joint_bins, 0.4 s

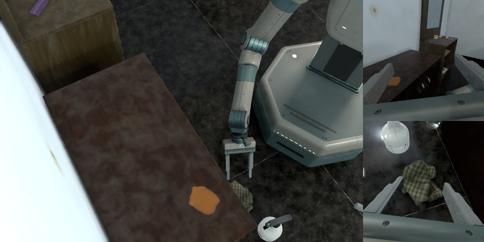R joints 1 17 -24 85 -147 42 -27, 539 -133 156, 49 41 -77, 64 -77 0, 83. L joints 47 41 -22 92 -52 73 -42, 630 177 807, 4 -100 -7, -98 -5 21, 128. Torso joints 348. Camera 1133 -57 1664, -40 -25 -88, -55 83 1

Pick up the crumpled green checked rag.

140 105 144 72 113 89 136 103 128 128 128 128 128 128 128 255 128
